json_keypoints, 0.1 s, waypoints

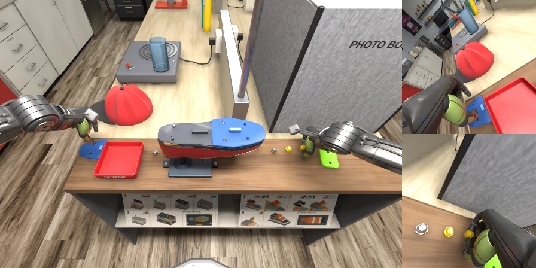R 503 -359 823, 0 0 -100, 94 -33 0, 7, tips 17 31 107, 18 61 108, 7 44 64, -10 43 57, -22 41 52. L 508 347 904, 1 3 -100, -100 -5 -1, 20, tips 15 -23 124, 15 -71 126, 6 -43 74, -10 -40 66, -21 -39 60. Base. Head 0 50. Camera 100 0 1392, 64 0 -77, 0 -100 0
{"right": {"points": [502.3, -359.3, 943.4, 490.1, -354.6, 823.3, 515.4, -363.5, 823.4], "thumb": [16.6, 31.0, 107.0], "index": [18.5, 61.1, 108.2], "middle": [6.6, 44.5, 64.3], "ring": [-9.8, 42.7, 57.0], "little": [-21.8, 41.2, 51.8]}, "left": {"points": [507.0, 343.6, 1023.7, 487.9, 345.8, 903.7, 527.4, 347.9, 903.9], "thumb": [14.7, -22.7, 124.4], "index": [15.0, -71.4, 125.8], "middle": [6.5, -43.1, 73.7], "ring": [-9.8, -40.0, 65.8], "little": [-21.0, -39.0, 59.7]}, "base": [0.0, 0.0, 0.000], "head": [-0.001, 0.872]}

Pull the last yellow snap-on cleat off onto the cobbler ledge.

{"right": {"points": [502.1, -358.1, 932.2, 493.3, -355.3, 812.2, 512.2, -361.8, 812.3], "thumb": [16.5, 33.9, 105.8], "index": [19.6, 53.8, 104.4], "middle": [6.6, 44.3, 65.5], "ring": [-9.8, 42.2, 57.8], "little": [-21.2, 40.8, 52.2]}, "left": {"points": [505.5, 344.3, 1024.2, 487.4, 346.6, 903.9, 527.1, 348.7, 904.6], "thumb": [14.6, -22.8, 124.4], "index": [15.0, -70.9, 125.8], "middle": [6.4, -43.2, 73.7], "ring": [-9.9, -39.9, 65.7], "little": [-21.1, -39.1, 59.3]}, "base": [-0.2, -0.1, 0.000], "head": [0.008, 0.869]}
